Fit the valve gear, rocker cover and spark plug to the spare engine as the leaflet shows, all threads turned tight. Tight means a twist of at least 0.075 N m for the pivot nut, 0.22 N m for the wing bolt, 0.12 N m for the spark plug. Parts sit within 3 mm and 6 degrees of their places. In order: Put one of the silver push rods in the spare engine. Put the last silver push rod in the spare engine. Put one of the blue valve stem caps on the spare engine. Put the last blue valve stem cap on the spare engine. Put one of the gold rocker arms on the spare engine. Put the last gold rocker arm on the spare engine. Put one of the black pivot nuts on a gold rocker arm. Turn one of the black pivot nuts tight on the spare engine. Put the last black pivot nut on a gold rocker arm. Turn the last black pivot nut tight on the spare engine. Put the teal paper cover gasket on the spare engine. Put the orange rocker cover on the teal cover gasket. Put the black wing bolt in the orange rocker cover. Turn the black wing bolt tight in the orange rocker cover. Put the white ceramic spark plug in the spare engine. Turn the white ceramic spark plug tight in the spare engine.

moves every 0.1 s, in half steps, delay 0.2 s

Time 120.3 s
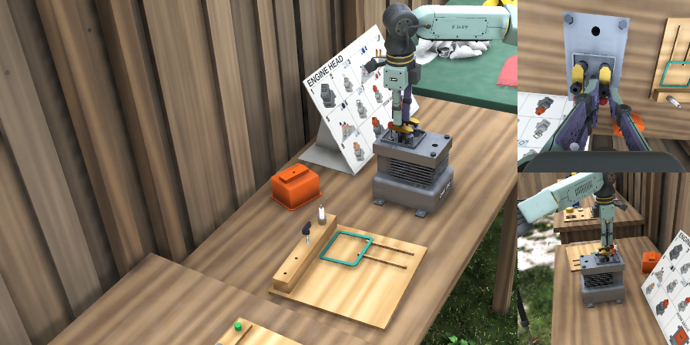C534 R559710607500600500440500420014e647667605

R503502499500620500500e503500499
R503502499500622500500e503498499
R503502499500622500500e501504503
R501502498498622499500e501494496
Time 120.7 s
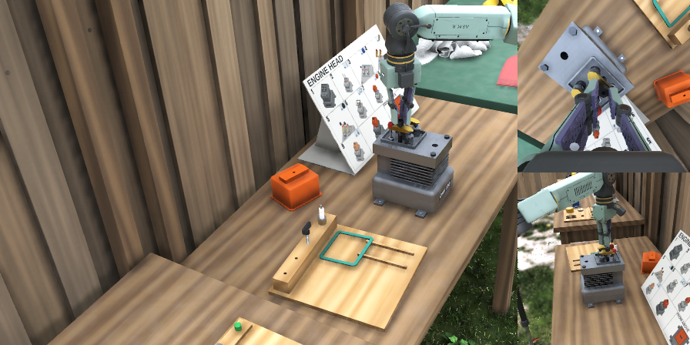C534 R559710607500600500400500494014e648667605

R501502498498622499500e501498498
R501502498500610500500e505490493
R501500498500588500500
R500500500500560500500
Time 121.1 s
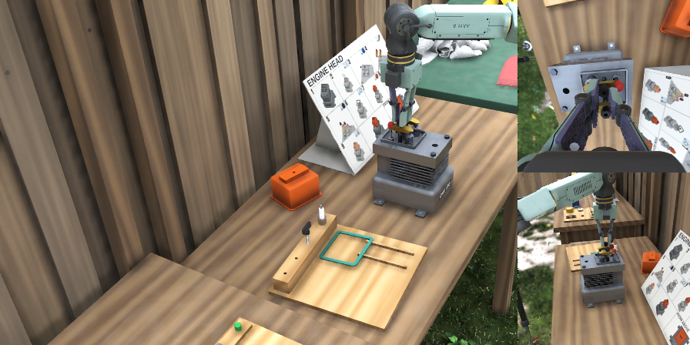C534 R559710607500600500432500573014e648666605

R500500500500528500500
hold
hold
R500500500500500500510
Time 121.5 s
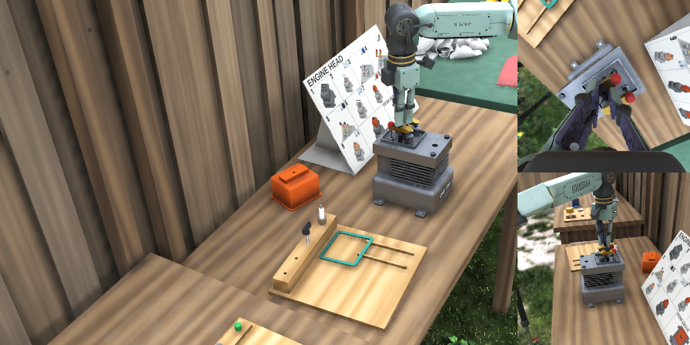C534 R560710606500600500470500595014e649663602

R500500500500500500506
hold
hold
R500500500500496500500
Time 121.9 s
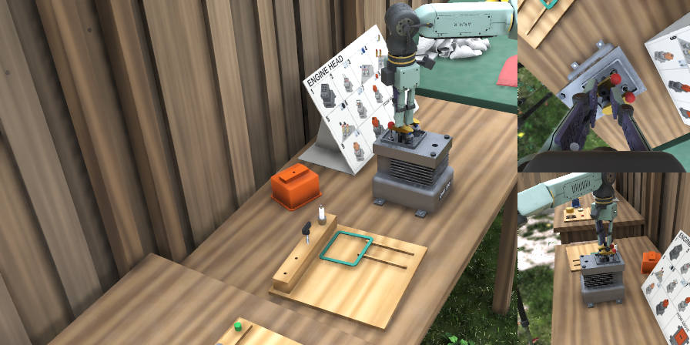C534 R560710606500600500470500595020e649663602

R498500499500474500500
R497500501500446500500e494528517
R497500501500416500500
R498502499500392500500
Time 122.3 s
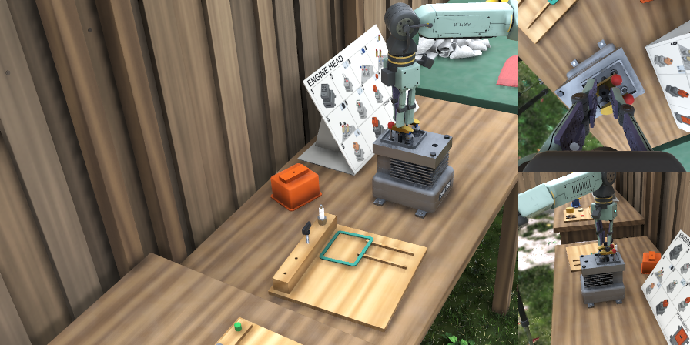C534 R559710606500600500459500591020e649663603

R499502497500382500500
R499500497500380500500
R498500499500378500500e491524512
R500500500500378500500e496510505
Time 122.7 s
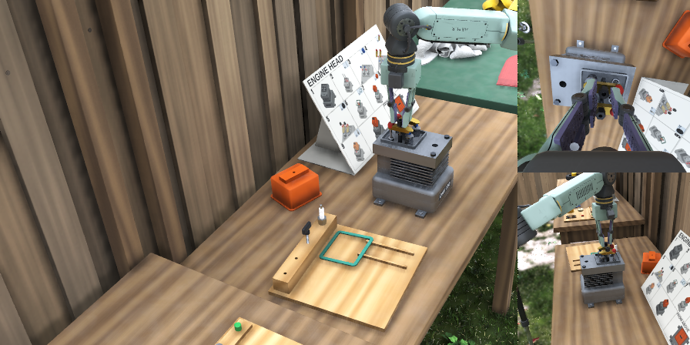C534 R559711606500600500407500537020e647672608

R500500500500380500500e500500500
R500500500500380500500e501496498
R500500500502378501500e500500500
R501500498500378500500e503496499
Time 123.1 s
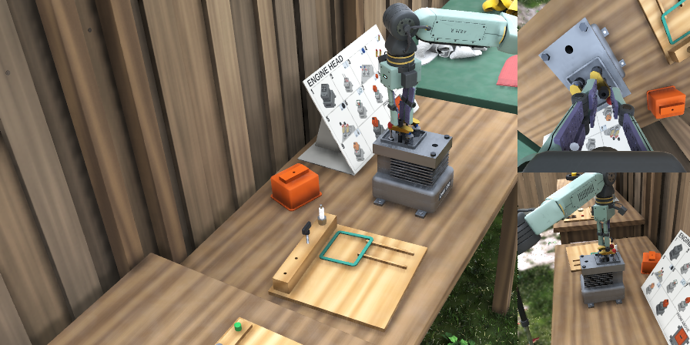C534 R559711606500600500411500454020e645676609

R500500500500380500500e499506502
R500500500500378500500e500500500
R500500500500378500500e499506502
R500500500500376500500e503496499
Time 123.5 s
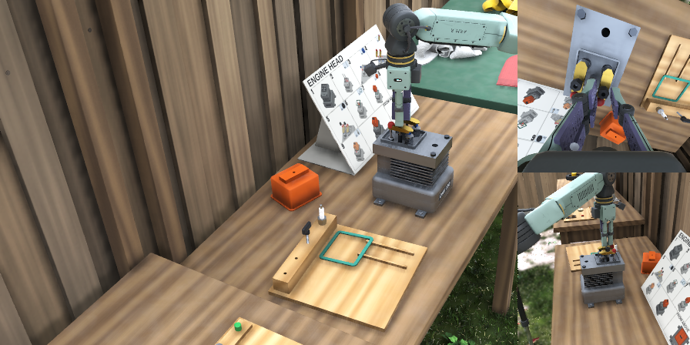C534 R559710606500600500477500403020e645675609

R500500500500378500500e503498499
R502500501500380500500e503498499
R502500501500380500500e501496498
R500500500500378500500e499504502
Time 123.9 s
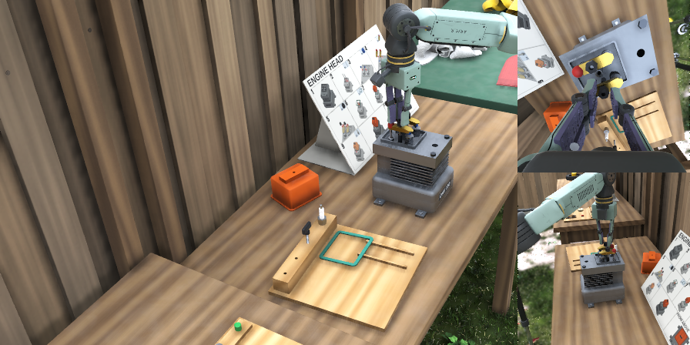C534 R559710606500600500560500420020e645675609

R500500500500378500500e500500500
R500500500500378500500e499506502
R500500500500380500500e501496498
R501500498500382500500e497502501
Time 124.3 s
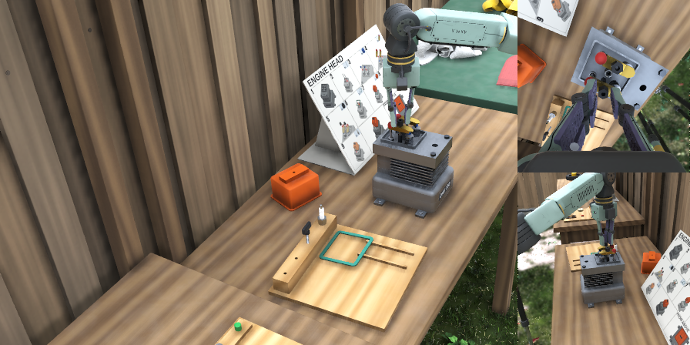C534 R559711606500600500600500495020e646676609

R503500499500400500500e503492497
R503500499500426500500e503494497
R502500501500458500500
hold
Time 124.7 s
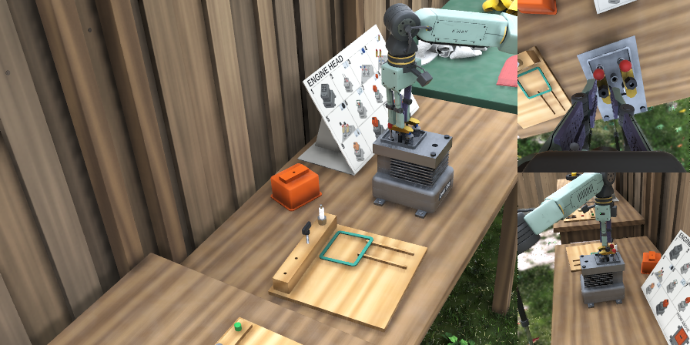C534 R559710606500600500576500565020e646676609

hold
hold
R500500500500500500480
hold
hold
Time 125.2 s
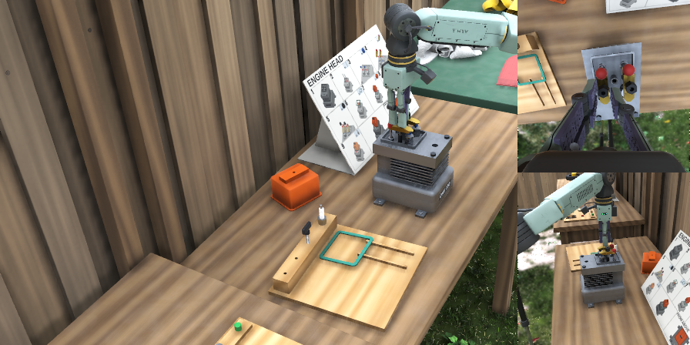C534 R560710606500600500568500574020e646675609

R500500500
hold
hold
R500500500500504500500
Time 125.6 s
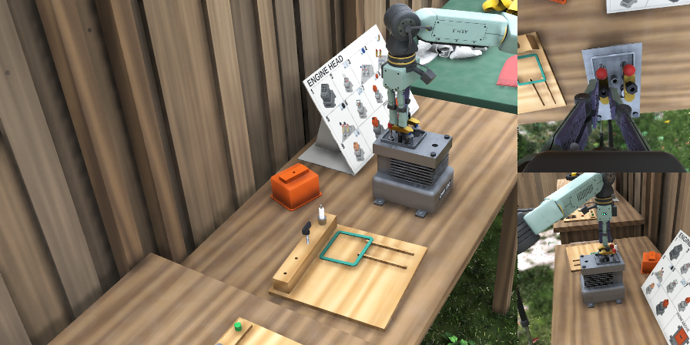C534 R559711606500600500567500574014e646675609

R500500500500526500500
R500500500500554500500
R498500499500584500500
R498500499500606500500
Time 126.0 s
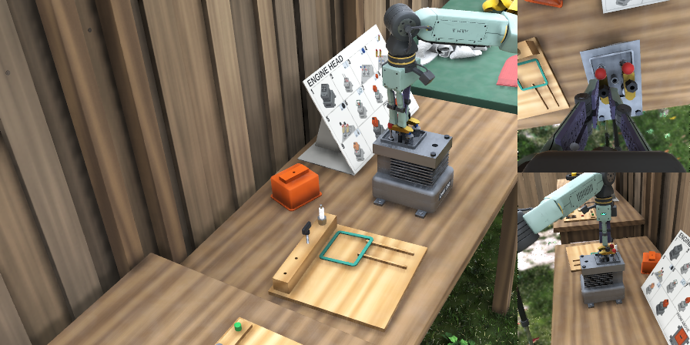C534 R559711606500600500576500565014e646675609

R498500499500620500500e506468483
R498500499500622500500e501484492
R497500501500624500500e498498499
R499500502500620500500e497502501
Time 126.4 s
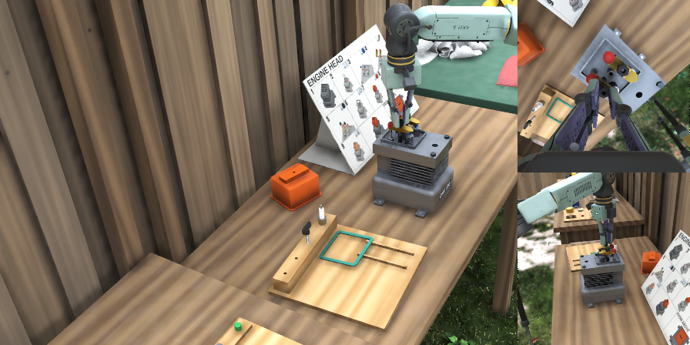C534 R559711606500600500600500495014e648668606

R499500502500620500500e501496498
R499500502500624500500e500500500
R499500502500622500500e499502502
R499500502500620500500e500500500
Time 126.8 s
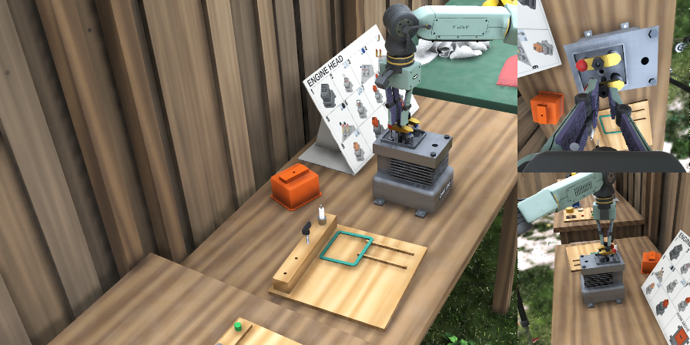C534 R559711606500600500560500420014e647667605

R499500502500624500500e499502502
R501500503500620500500e501496498
R502500501500620500500e500500500
R502500501500624500500e499506502
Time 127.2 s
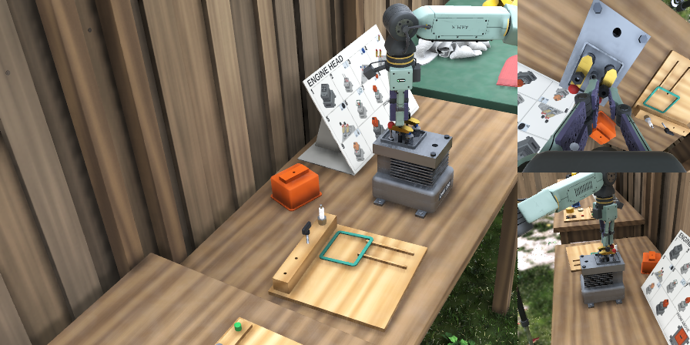C534 R559711606500600500479500402014e647667605

R502500501500624500500e500500500
R502500501500620500500e500500500
R502500501500622500500e501494496
R502500501498624499500e500500500
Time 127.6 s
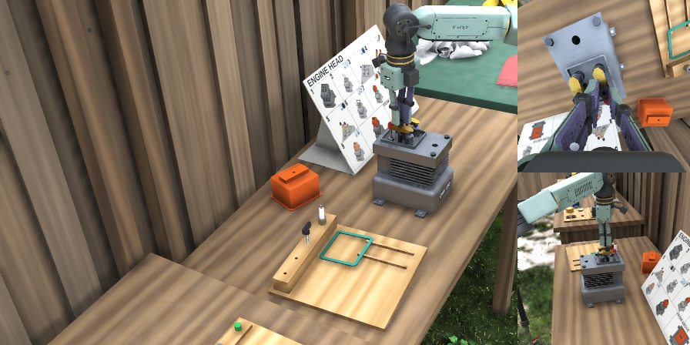C534 R559711607500600500412500453014e647668605

R503500499500622500500e503498499
R503500499500622500500e503498499
R503500499500620500500e503500499
R501500498498620499500e501492496
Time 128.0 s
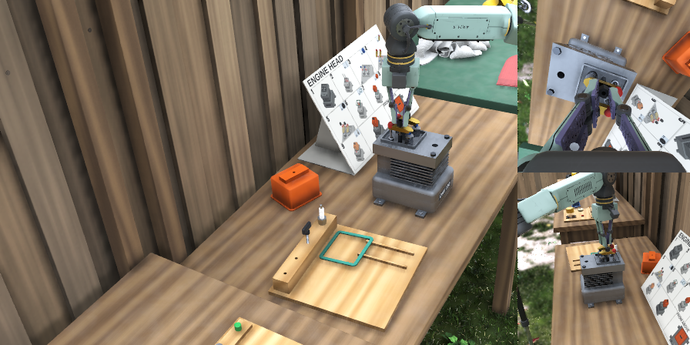C534 R559711607500600500407500537014e648667605

R501500498500600500500
R501500498500574500500
R500500500500542500500
hold
